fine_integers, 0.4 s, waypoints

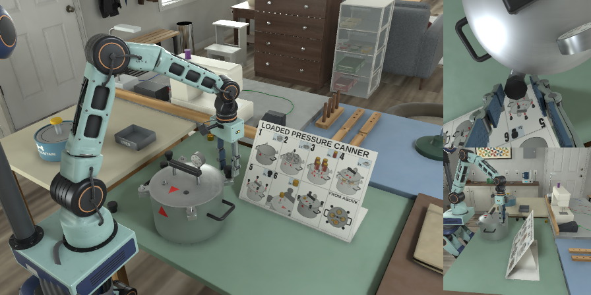R 463 -178 958, 1 0 -100, 22 98 0, 47. Base. Camera -410 -775 1692, 69 49 -53, 56 -83 -4
46267,-17829,95760,3403,31148,-8,4696,0,0,0

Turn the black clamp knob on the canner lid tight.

46152,-17869,95759,-10240,29688,-11,4697,-6,-2,1
